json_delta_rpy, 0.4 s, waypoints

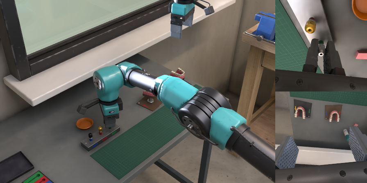R 677 -306 334, 0 0 -100, 0 100 0, 94. L 826 -21 48, 2 1 -100, 69 -72 0, 14. Camera 281 785 905, 38 -71 -60, -89 -46 -1

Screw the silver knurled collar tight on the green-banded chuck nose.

{"left": {"position": {"x": 0.0, "y": -0.1, "z": 4.0}, "rotation": {"roll": 0.0, "pitch": 0.0, "yaw": -0.1}, "grip": 0.30}}
